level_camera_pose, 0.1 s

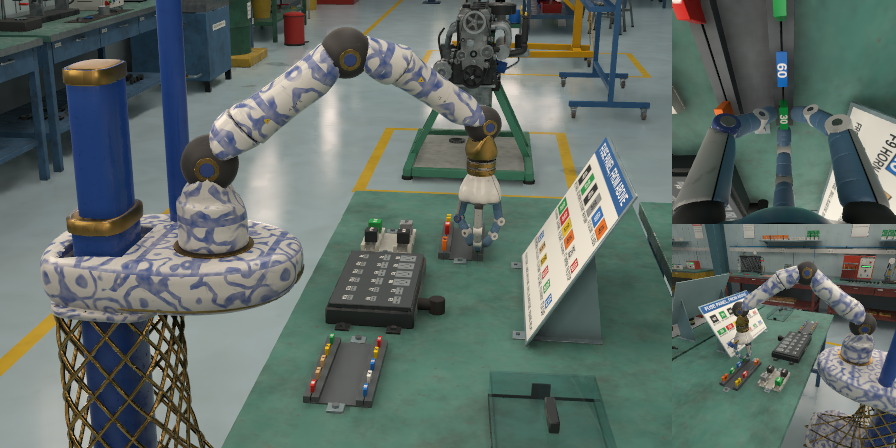R 293 667 1872, 0 100 1, 75 0 -66, 19, tips 0 -18 147, 15 9 147, -15 9 146. Base. Camera 705, 0 32 95, 100 1 0
R573667718500600501575500434019t500500500i500500500m500500500 B500500500

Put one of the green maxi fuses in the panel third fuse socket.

R573667718500600501575500434011t500503499i497498499m503499499
